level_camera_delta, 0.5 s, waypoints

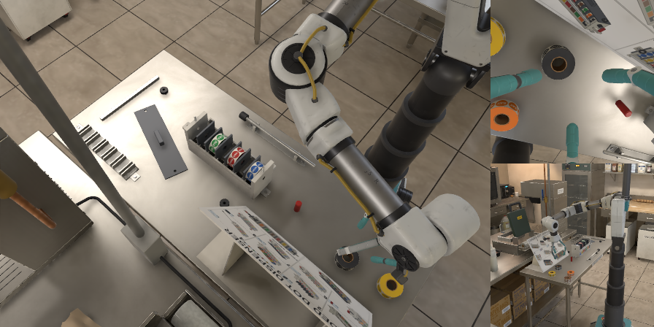R 276 867 261, -19 97 17, -73 -25 64, 78, tips 0 -46 199, 39 22 200, -39 23 199. Base. Camera 998, 1 88 48, 100 -1 0

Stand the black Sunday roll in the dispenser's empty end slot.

R500611499499499499501t500500500i500500500m500500500 B500500500
